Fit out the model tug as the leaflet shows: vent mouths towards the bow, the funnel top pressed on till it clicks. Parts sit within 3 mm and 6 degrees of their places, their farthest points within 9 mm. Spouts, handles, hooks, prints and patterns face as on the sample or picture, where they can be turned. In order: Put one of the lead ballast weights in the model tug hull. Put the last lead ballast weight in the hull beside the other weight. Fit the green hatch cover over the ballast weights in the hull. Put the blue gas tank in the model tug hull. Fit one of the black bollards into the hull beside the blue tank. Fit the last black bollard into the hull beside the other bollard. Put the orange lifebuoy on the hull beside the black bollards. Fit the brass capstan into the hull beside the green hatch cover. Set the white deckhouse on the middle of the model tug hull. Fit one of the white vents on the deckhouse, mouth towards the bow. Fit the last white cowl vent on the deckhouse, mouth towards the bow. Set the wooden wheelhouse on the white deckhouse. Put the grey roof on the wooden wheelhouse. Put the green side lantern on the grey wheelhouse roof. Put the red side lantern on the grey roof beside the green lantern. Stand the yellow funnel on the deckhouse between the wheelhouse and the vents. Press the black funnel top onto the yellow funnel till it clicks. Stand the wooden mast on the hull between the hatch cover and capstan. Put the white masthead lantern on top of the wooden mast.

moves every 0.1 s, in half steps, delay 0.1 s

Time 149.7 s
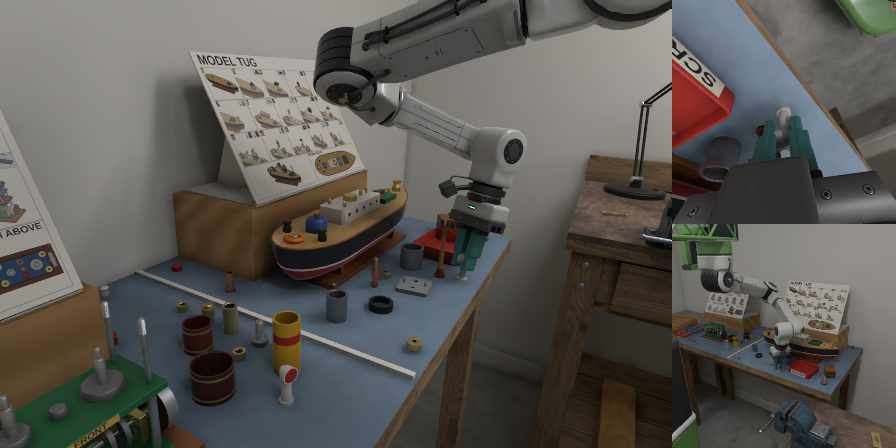C519 R565587449479597486553500415016e505497433

hold
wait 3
R500490500
R500478500
R500458500
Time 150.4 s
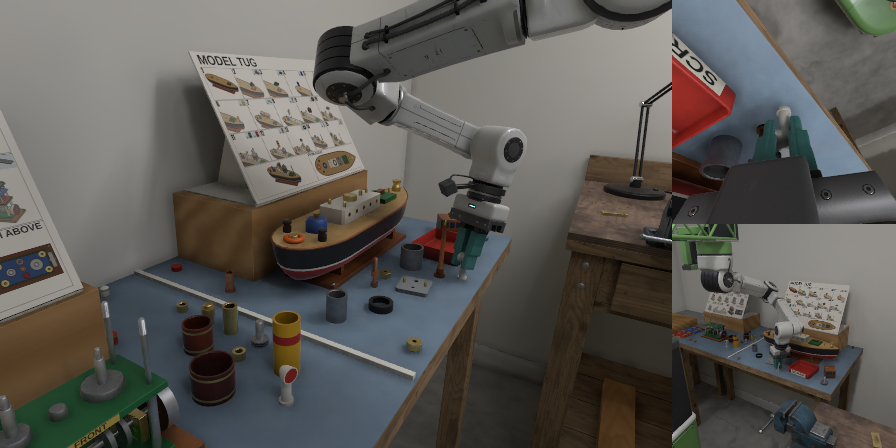C519 R564585449479597486553500415015e504496433

R497438497500502500500
R489420490500506500500
R475412479499512502500
R456426467499522502500e465422461
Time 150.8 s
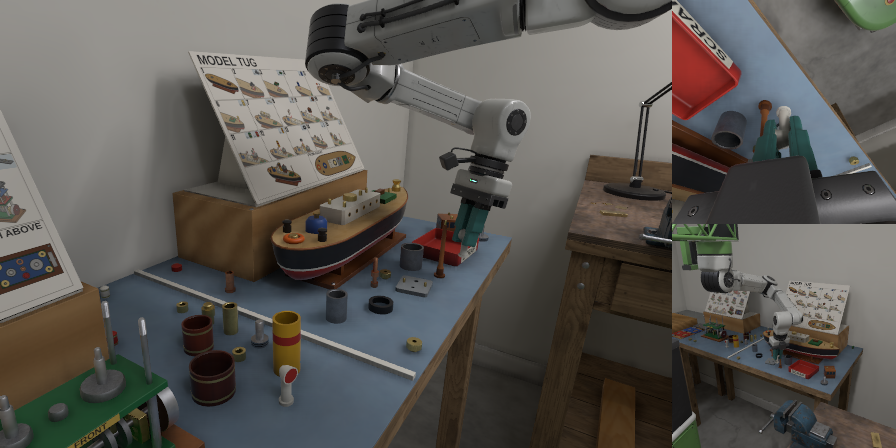C519 R562569447478597488549500413015e500486430

R439448456500530500500e460418436
R428466463500534500500e460420424
R425474479500536500500e470422425
R423476496497538501500
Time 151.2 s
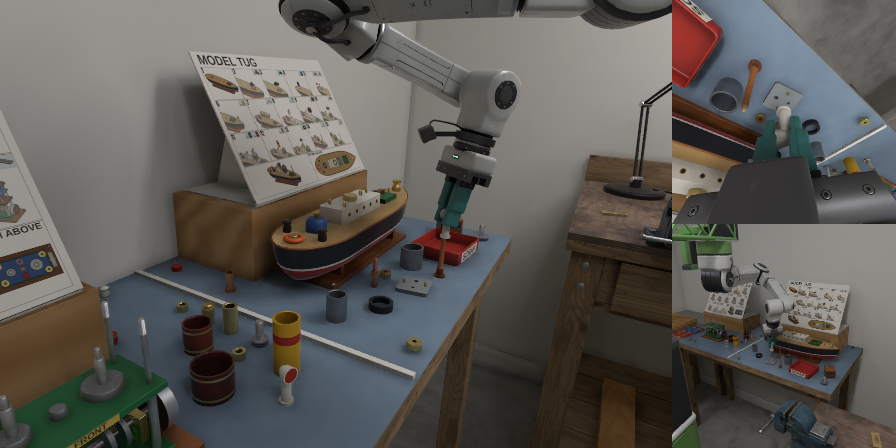C519 R548561440476597493527500404015e493469416

R422476506499538502500
R422476518500536500500
R422474527500536500500
R423472535500536500500
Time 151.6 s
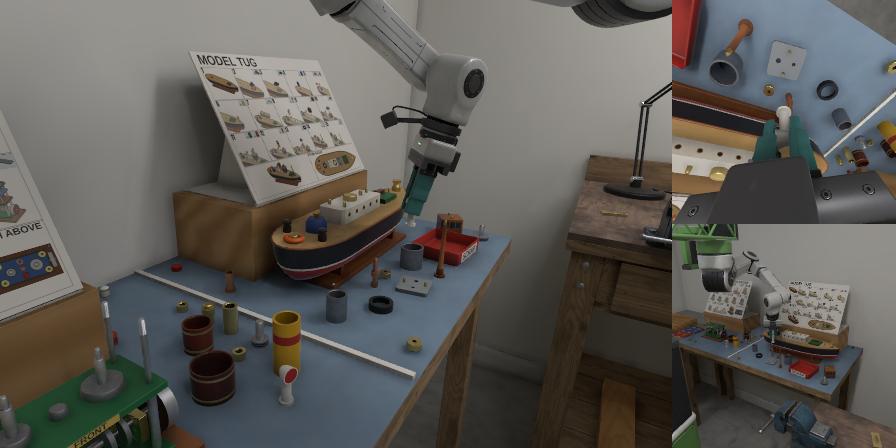C519 R531556443474597499501500400015e491454402

R424472540502538501500e508440456
R422472546502538501500e505464453
R420472549500538500500e499490447
R422476550500536500500
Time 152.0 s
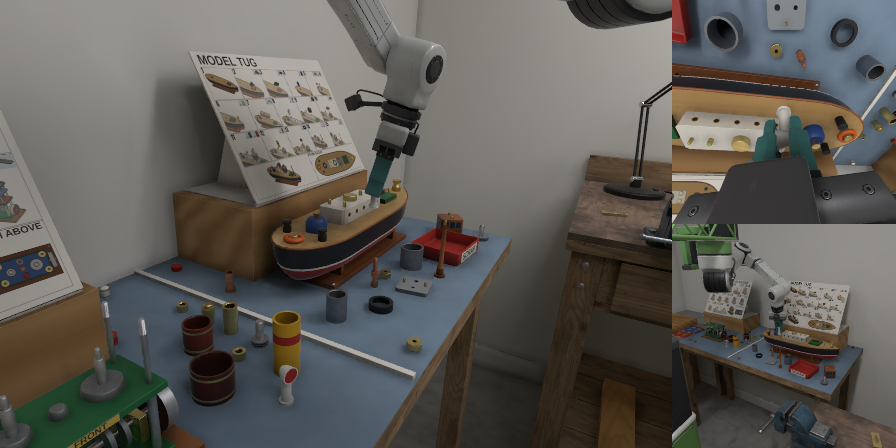C519 R515550452475597507474500403015e491446392

R427480549500536500500
R437488544501532503500
R449498534501526503500
R468508521500516500500
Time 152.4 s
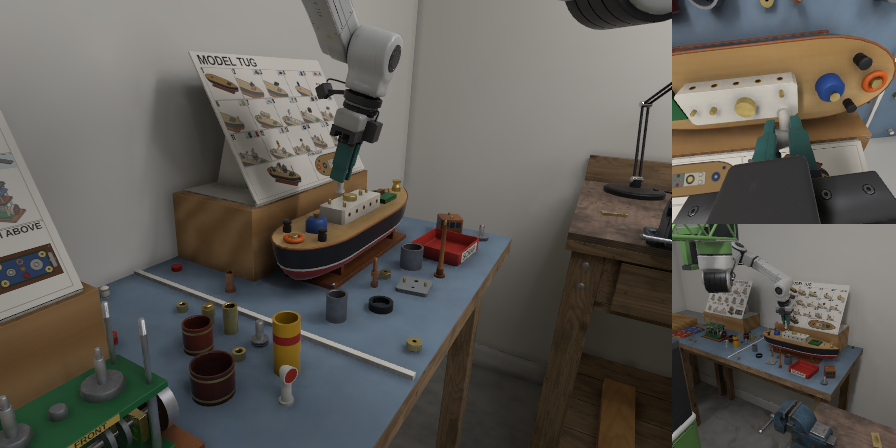C519 R501547461477596512453500412015e491446389

R484512511500508500500
R494510504
hold
R500500500
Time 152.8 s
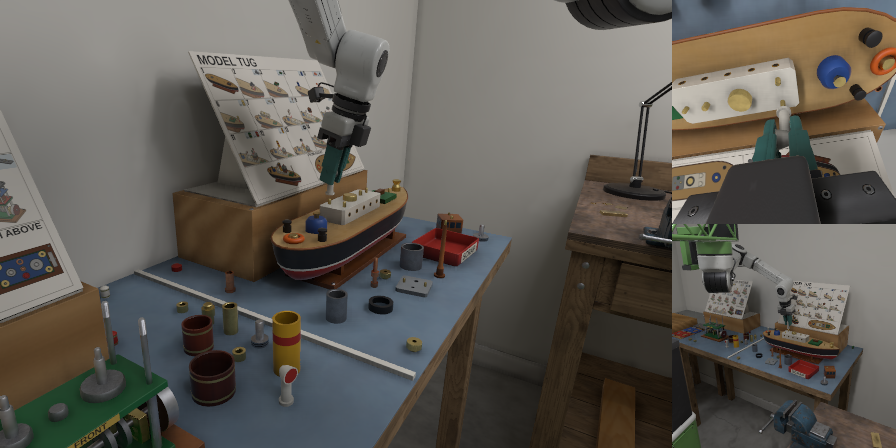C519 R499549463477596513450500414015e491448389

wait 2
R500508500501502498500
R500514500e499506504
R500516500
R502514501
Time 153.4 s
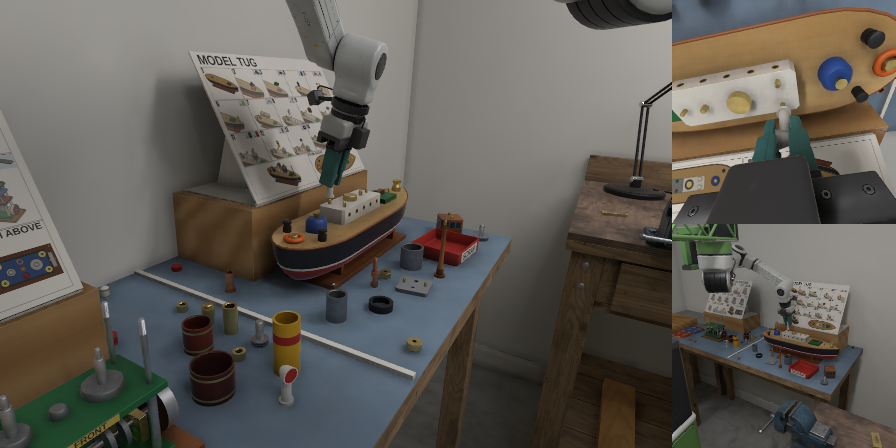C519 R499551463478597514449500414015e490449389

hold
hold
R500500500498500499500
hold
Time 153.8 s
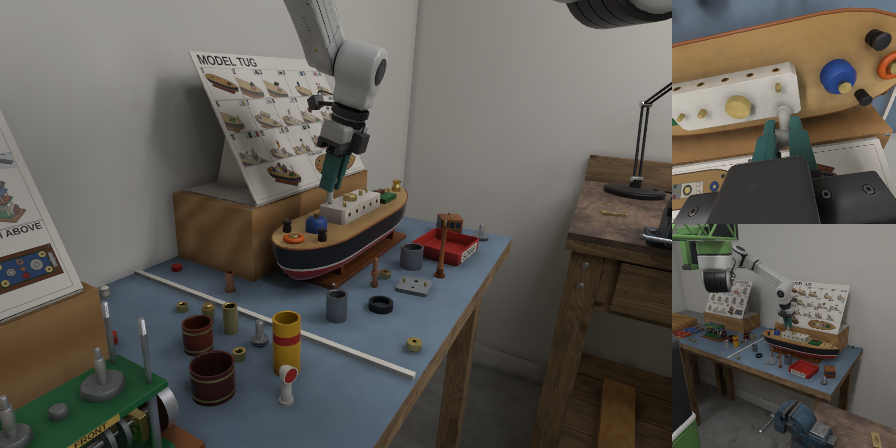C519 R499553463478597514449500414015e490450390

hold
R500506500
R500510500
R500512500
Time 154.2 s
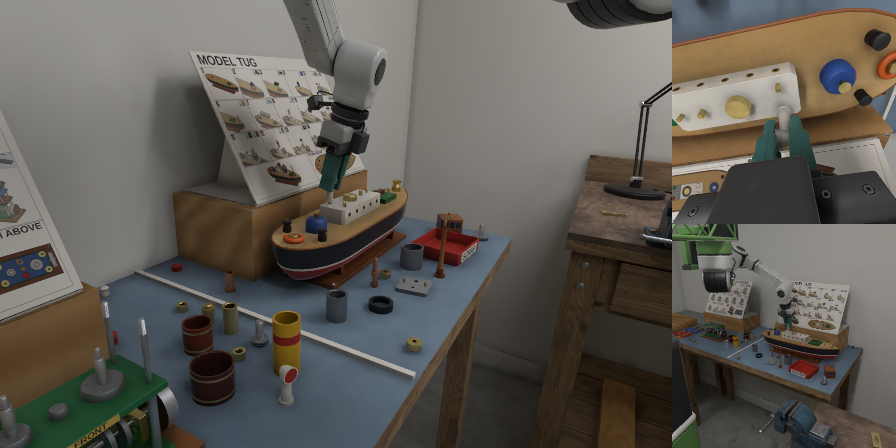C519 R499553463478597513449500414015e490451390

R500512500
hold
R501508498500500500514
hold
hold
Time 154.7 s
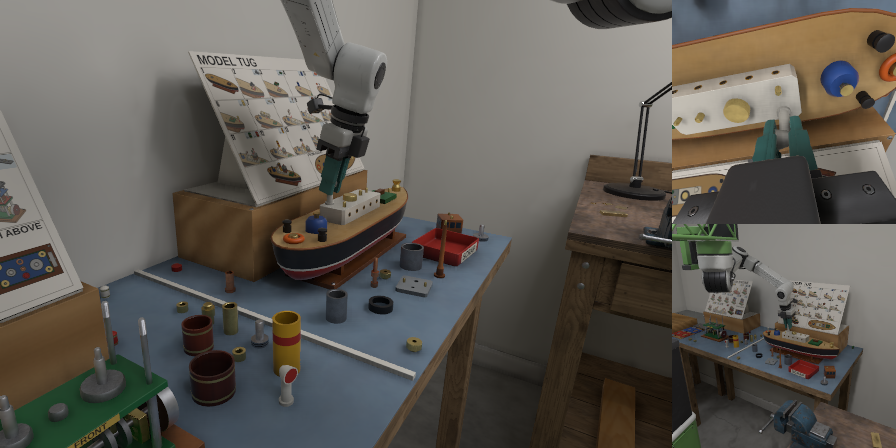C519 R499554463478597513449500414015e490451390

hold
hold
hold
hold
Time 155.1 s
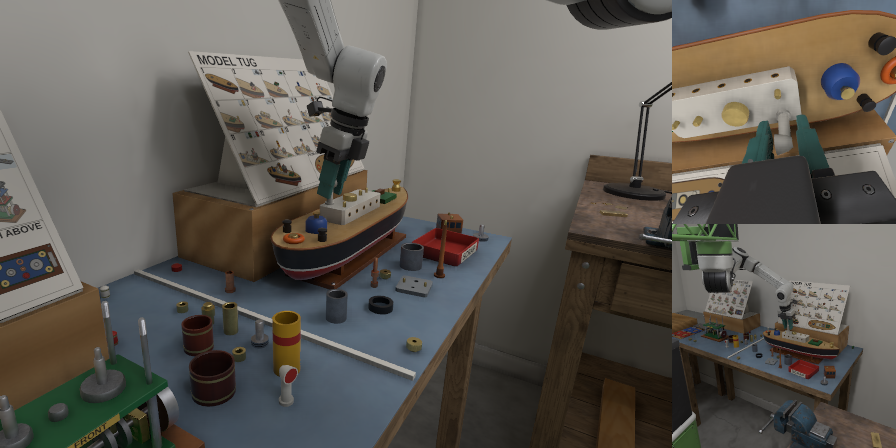C519 R499556463478597513449500414029e490452390

hold
Re498512493
Re493538477
Re492560468
Re493570464
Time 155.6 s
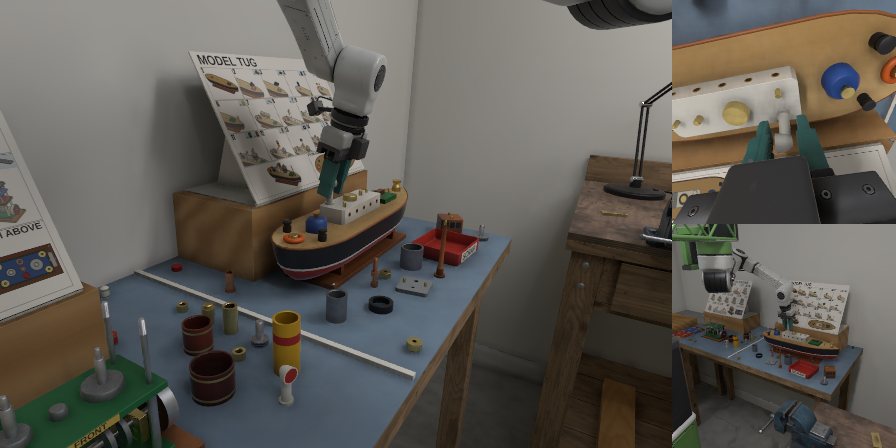C519 R499555463478597513449500414029e489459386

Re496572467
hold
hold
hold
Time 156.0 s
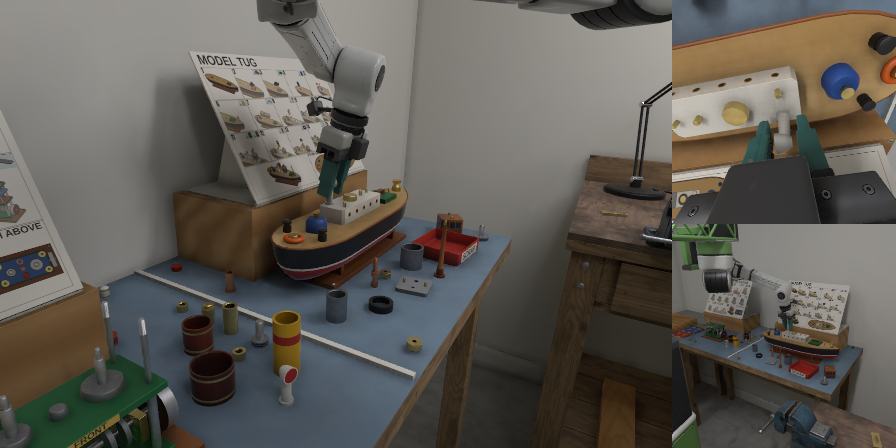C519 R499555463478597513449500414029e488468382

hold
hold
Re499512496
Re501534485
Re503552480
